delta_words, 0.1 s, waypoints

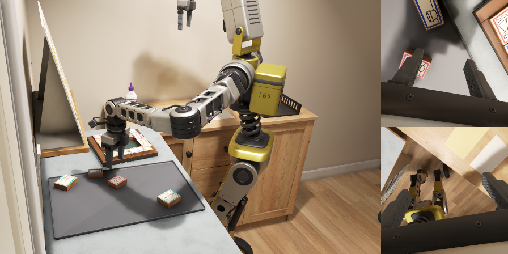R -6 305 1789, 0 100 0, 31 0 95, 110. L -221 687 1151, -5 100 2, 37 0 93, 64. Base. Camera 756, 3 42 91, 100 -7 0

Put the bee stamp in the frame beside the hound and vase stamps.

R down 1 L right 18 down 12 near 55 tipnear 1 cw 12 tipright 2 open 1 B500500500
